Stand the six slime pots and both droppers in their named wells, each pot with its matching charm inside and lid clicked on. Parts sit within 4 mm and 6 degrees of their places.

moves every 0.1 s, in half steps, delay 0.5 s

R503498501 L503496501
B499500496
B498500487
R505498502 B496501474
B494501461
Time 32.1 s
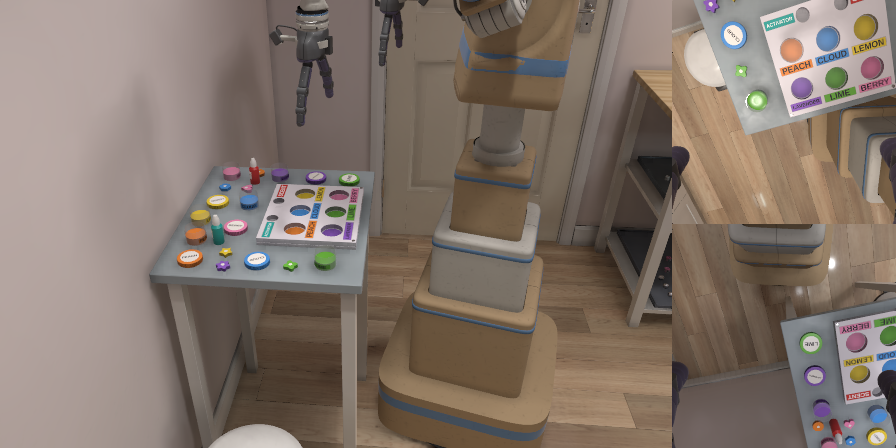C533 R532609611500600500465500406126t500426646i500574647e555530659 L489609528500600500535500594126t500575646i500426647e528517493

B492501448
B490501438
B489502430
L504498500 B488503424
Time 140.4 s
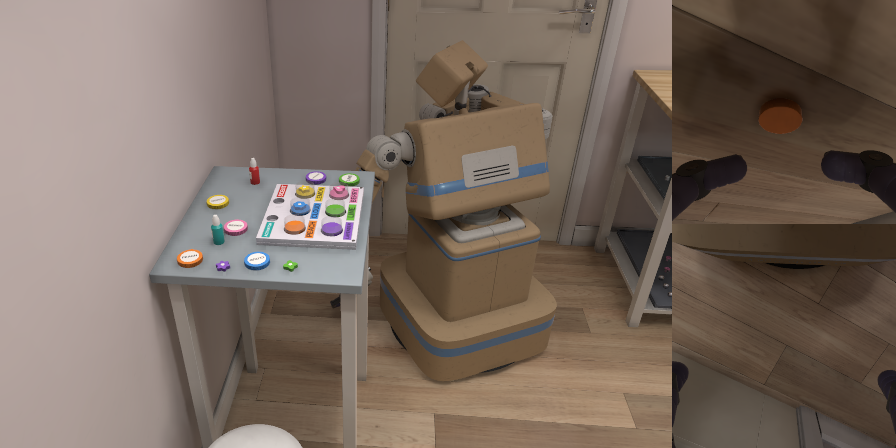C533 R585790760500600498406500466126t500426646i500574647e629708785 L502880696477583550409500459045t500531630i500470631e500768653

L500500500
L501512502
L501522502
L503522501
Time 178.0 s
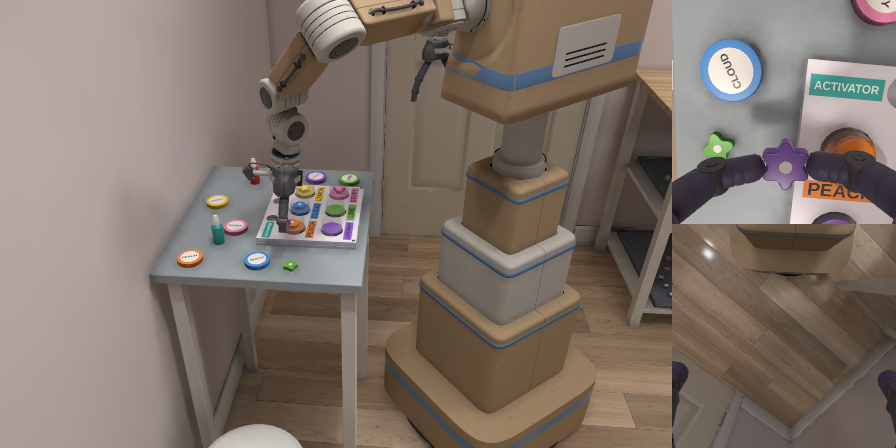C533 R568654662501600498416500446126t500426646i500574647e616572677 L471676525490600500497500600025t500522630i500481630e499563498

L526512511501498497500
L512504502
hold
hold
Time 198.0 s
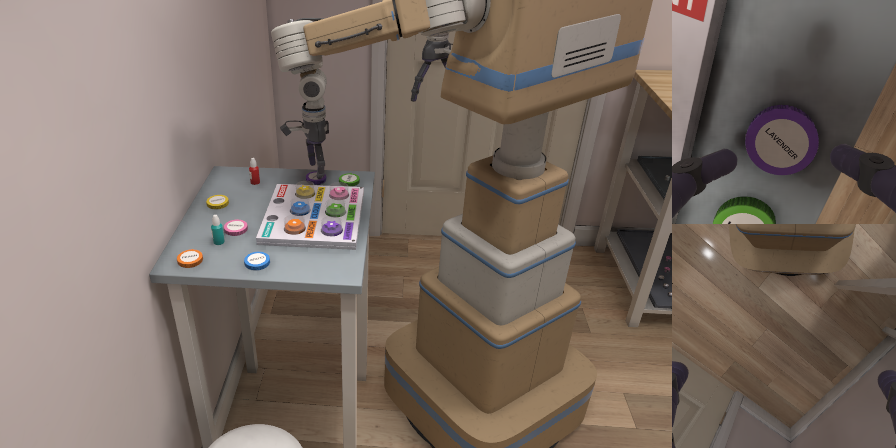C533 R568654662501600498416500446126t500426646i500574647e616572677 L484686606500600500473500596061t500538638i500462639e480589560

L502516499
hold
L502500499
hold
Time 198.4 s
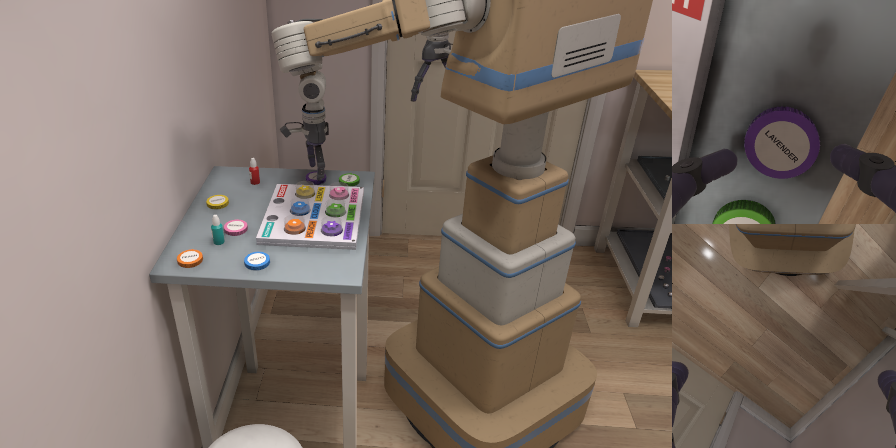C533 R568654662501600498416500446126t500426646i500574647e616572677 L484688606500600500473500596061t500538638i500462639e480590560

hold
L502500499t500498497i500506492
L504504499t500489492i500512492
L504504499
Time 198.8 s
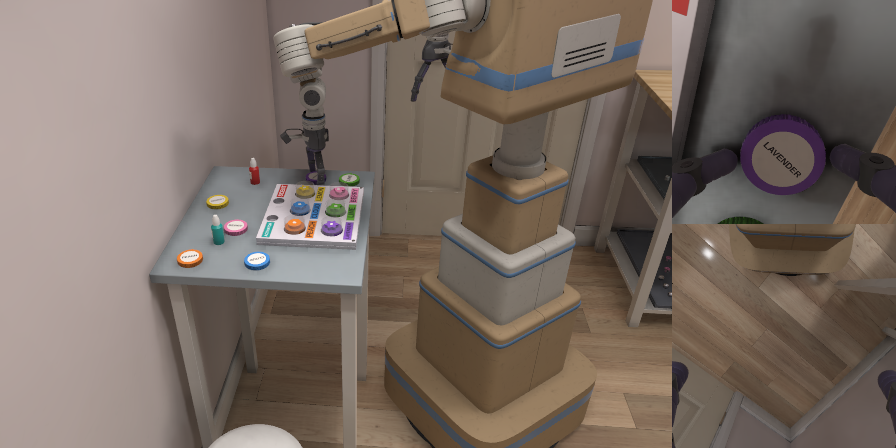C533 R568654662501600498416500446126t500426646i500574647e616572677 L484691606500600500473500596060t500538638i500462639e481592561

L504502500t500493498i500501500
L503500501t500497503i500511498
Lt500492502i500519495
L503500497t500490500i500522493
Lt500488498i500521491
Lt500487495i500520490
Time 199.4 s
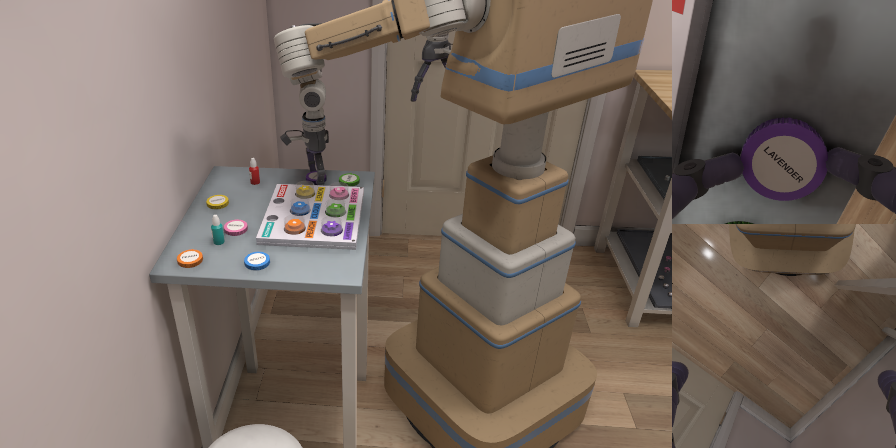C533 R568654662501600498416500446126t500426646i500574647e616572677 L484692606500600500473500596050t500533633i500467633e481593561

Lt500486494
L504500499
L504492499
L504480499i500518493
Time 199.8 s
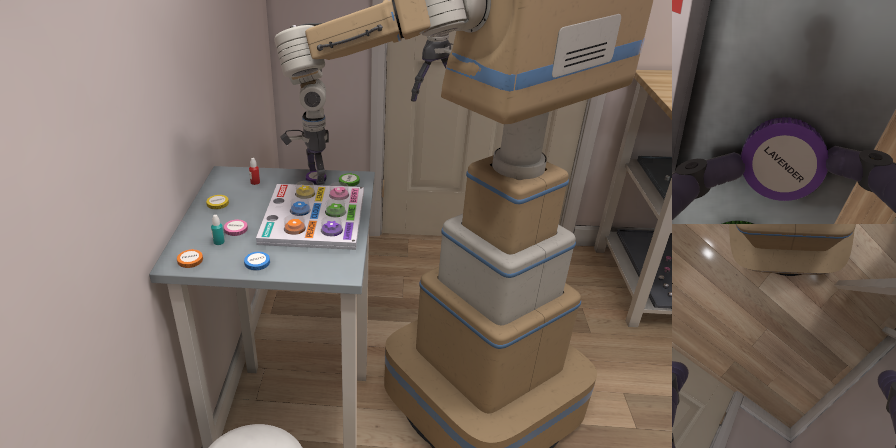C533 R568654662501600498416500446126t500426646i500574647e616572677 L484692606500600501473499596049t500534636i500469633e481593561

L503464497501500502500
L503452490
L507442465
L513436435
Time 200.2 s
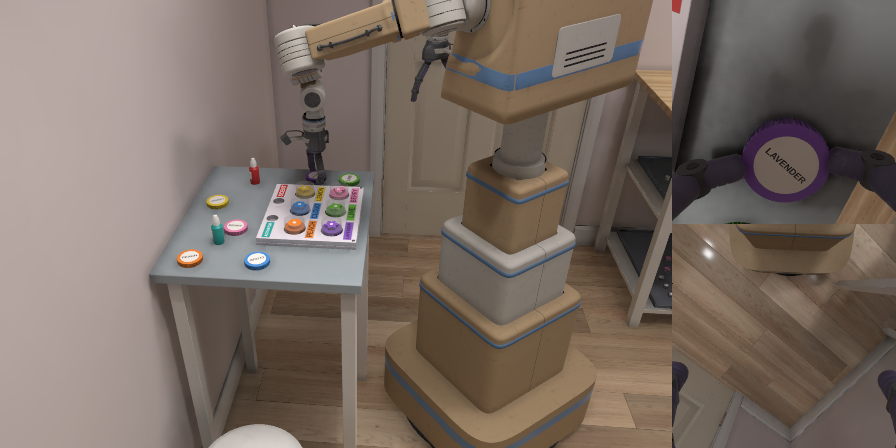C533 R568654662501600498416500446126t500426646i500574647e616572677 L484692606500600501473499596048t500534635i500470631e481593561

L517444407
L519462396
L519478391497500499500
L519488391
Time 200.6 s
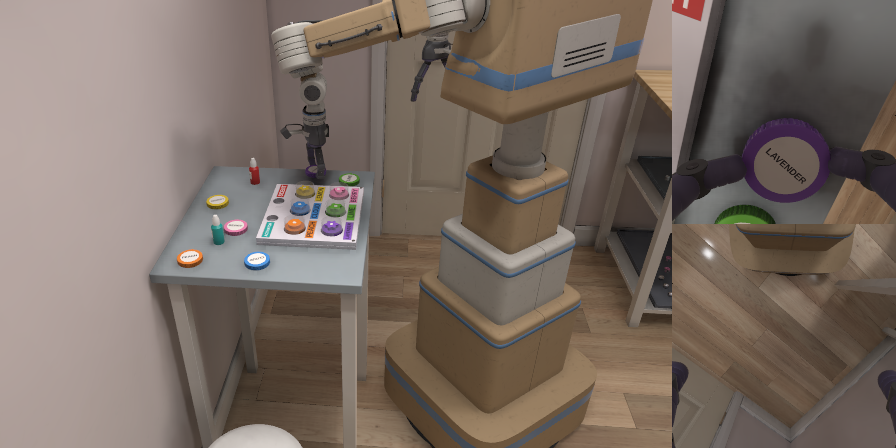C533 R568654662501600498416500446126t500426646i500574647e616572677 L484687605499600501473499596048t500534635i500470631e480590558

L520492389
L519496391
L520498389499500498500
L520500389
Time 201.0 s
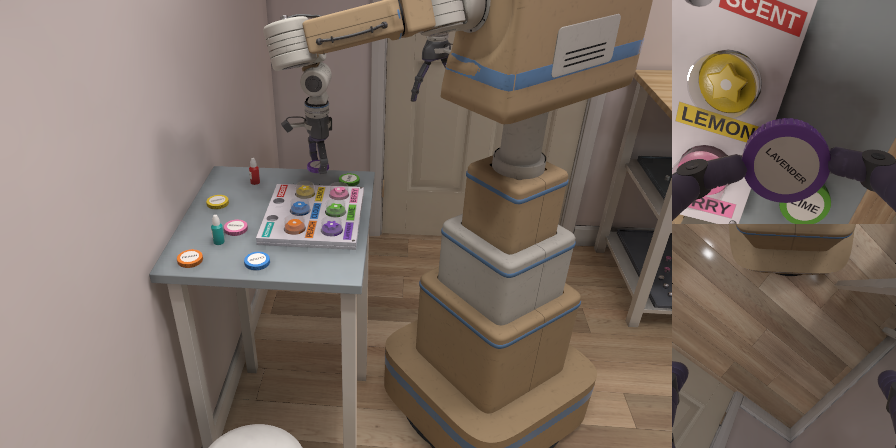C533 R568654662501600498416500446126t500426646i500574647e616572677 L486676589499600501473498596048t500534635i500470631e478583541

L519504391
L519510396e543460435
L514516417e531474460
L510518444
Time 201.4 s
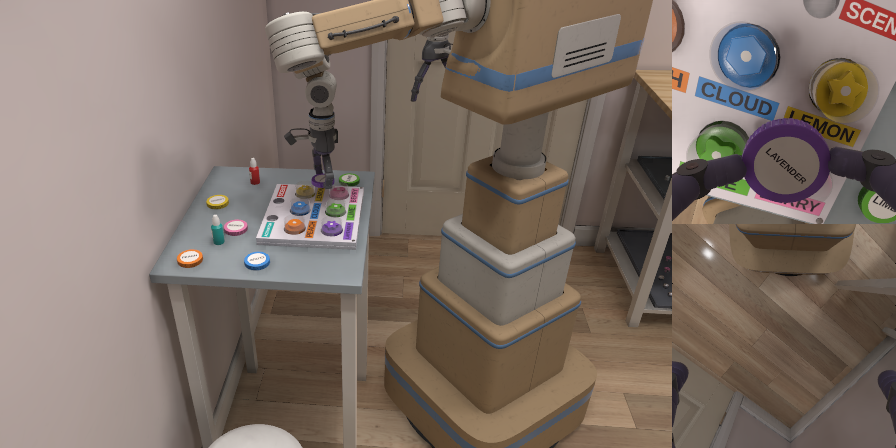C533 R568654662501600498416500446126t500426646i500574647e616572677 L490675566499600500473499596048t500534635i500470631e483576522

L508512471
L504502490i500517494
hold
hold
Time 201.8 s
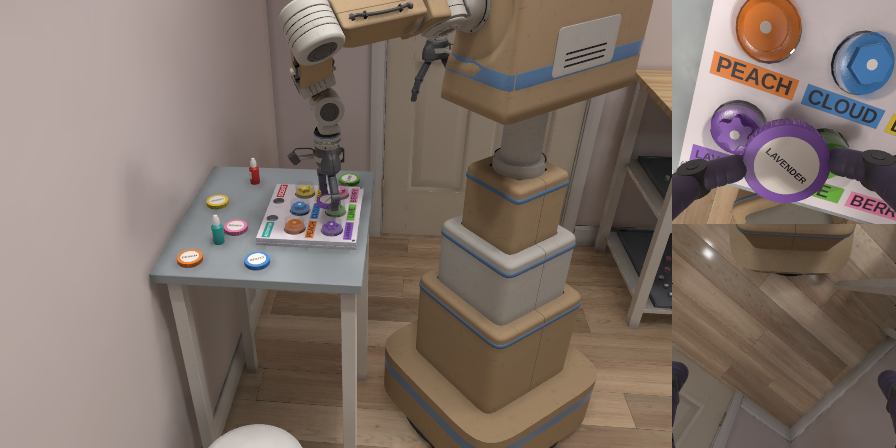C533 R568654662501600498416500446126t500426646i500574647e616572677 L494677544499600500473500596048t500534635i500470631e492566506

hold
L502502499
L502506499499500498500
L502506499
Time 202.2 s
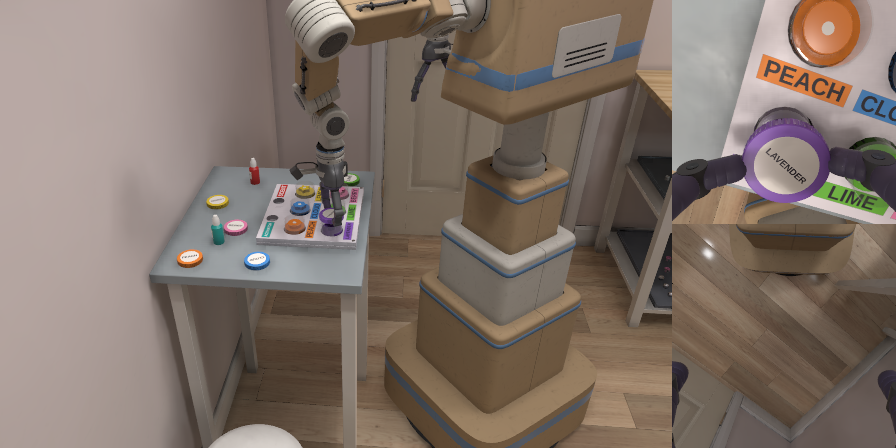C533 R568654662501600498416500446126t500426646i500574647e616572677 L495679536499600500473500596048t500534635i500470631e494564503

L502506499
L504506499
L504508499
L504508499
L502506499
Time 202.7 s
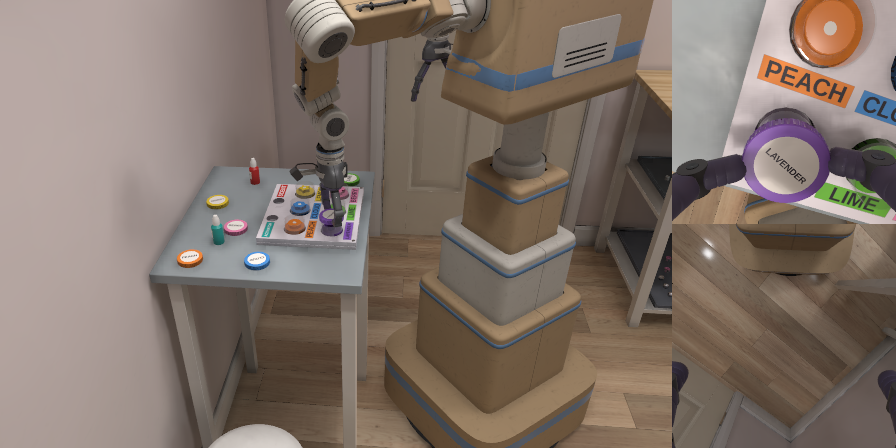C533 R568654662501600498416500446126t500426646i500574647e616572677 L495680536500600500473500596048t500534635i500470631e493565504

hold
hold
hold
L503496501t500492498i500509498
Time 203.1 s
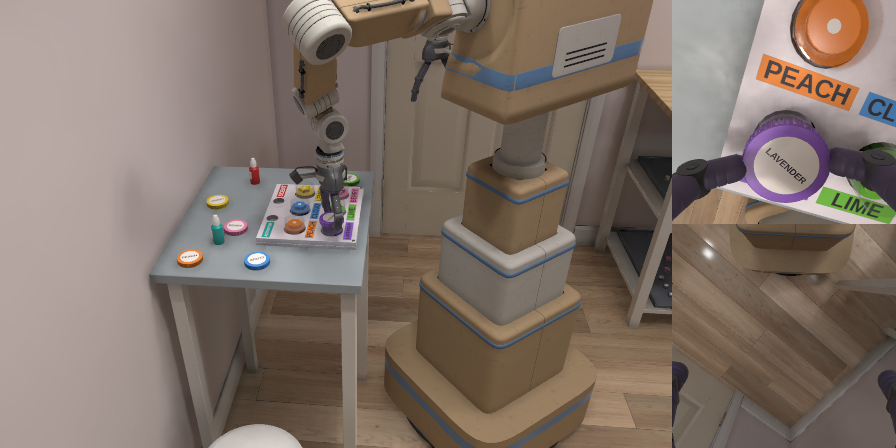C533 R568654662501600498416500446126t500426646i500574647e616572677 L495682536500600500473500596048t500534635i500470631e493566504

L503494501t500500499i500501500
L502492499t500503503i500498500
Lt500504505i500497502
Lt500507509i500493509
L502494499i500491511
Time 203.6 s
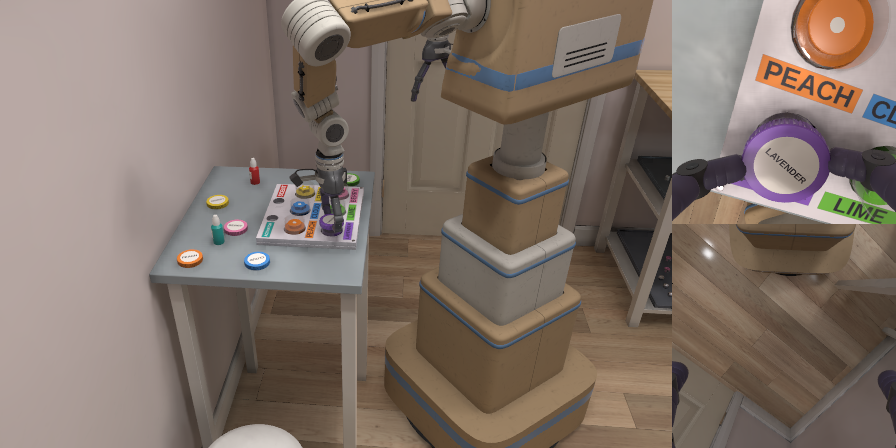C533 R568654662501600498416500446126t500426646i500574647e616572677 L495683536500600500473500596048t500534634i500470631e492566505

L502474499499500503500t500501501i500495507
L497452497t500500499
L468438489497500508500t500499498
L432440482495500515500t500498498
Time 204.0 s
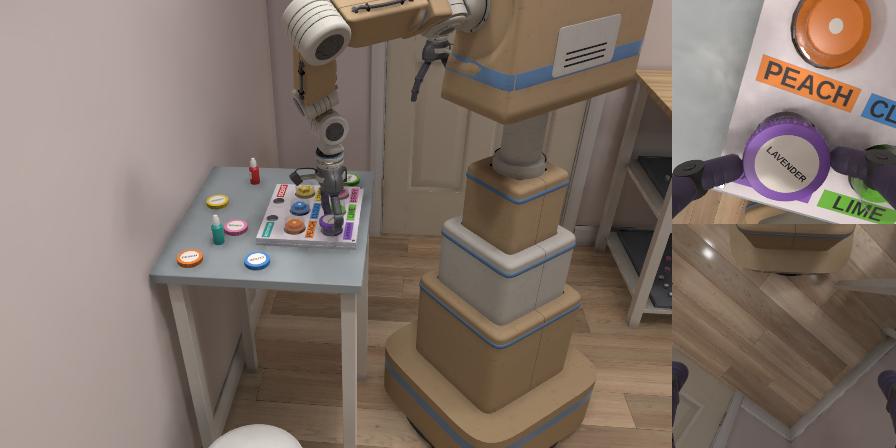C533 R568654662501600498416500446126t500426646i500574647e616572677 L495683536500600500473500596054t500538637i500467632e493566505

L405452478495500519500t500499499
L395470473495500519500e508496493
L390482473495500519500e498508501
L389488471495500519500e493510505
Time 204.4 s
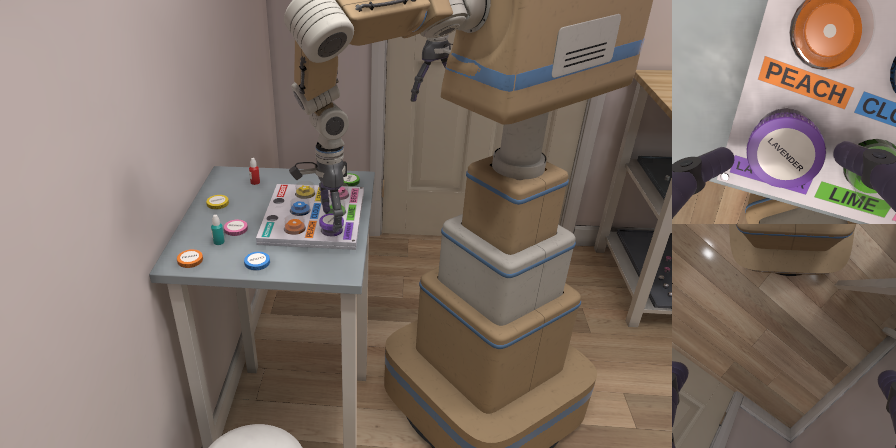C533 R568654662501600498416500446126t500426646i500574647e616572677 L494677536499600499473500596066t500542643i500459642e496562501

L391494470495500519500e486514512
L392496472495500519500
L388500474494500522500
L390508473494500522500
